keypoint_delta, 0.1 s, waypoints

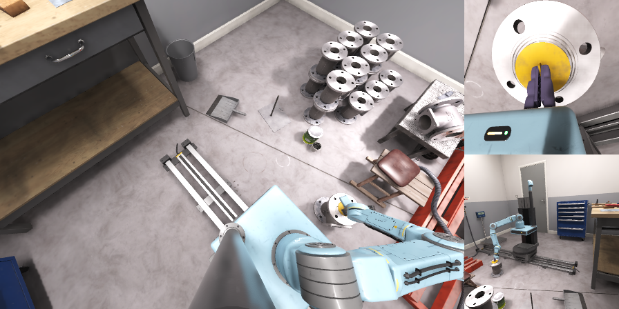R 675 1018 57, 37 91 15, 35 1 -94, 1. Base. Camera 1250, 0 93 36, 100 0 0

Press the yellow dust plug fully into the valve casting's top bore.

R502519501501500496499500505 B500500500
